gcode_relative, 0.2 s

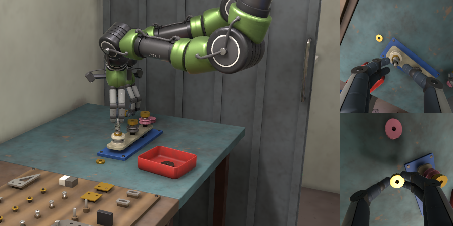R 649 -147 58, -16 5 -99, -95 28 17, 19, tips 0 -19 144, 12 17 145, -12 18 145. L 572 61 117, 0 0 -100, 52 -86 0, 26, tips 0 22 145, 12 -21 147, -12 -21 147. Base. Camera -99 1277 560, 37 -88 -30, -92 -39 2

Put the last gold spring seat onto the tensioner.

T1 G91 G1 X0.0 Y0.0 Z0.0 A0.0 B0.0 C0.0 S4.0
T2 G91 G1 X1.8 Y25.0 Z1.9 A0.0 B0.0 C0.0 S21.3
T2 M100 (thumb) 0.0 -2.8 -0.9
T2 M100 (index) 0.0 4.1 -0.9
T2 M100 (middle) 0.0 4.5 -0.9
